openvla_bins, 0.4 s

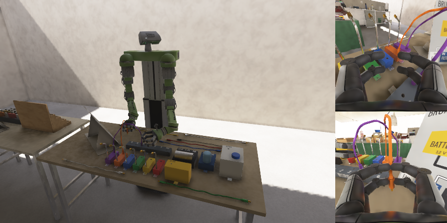R -333 147 1555, -7 43 -90, -100 0 8, 0, tips 19 -7 128, 18 5 130, -18 12 129, -18 -11 129. L -174 214 1360, -85 39 -34, -49 -37 79, 24, tips 18 20 131, 18 -20 131, -18 -20 131, -18 21 131. Base. Camera 827, -3 -93 -38

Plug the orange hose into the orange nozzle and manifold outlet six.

144 126 109 124 129 124 0 128 128 128 128 128 128 128 128 128 128 128 128 117 133 85 132 57 75 51 128 128 128 128 128 128 128 128 128 128 127 128 128 128 128
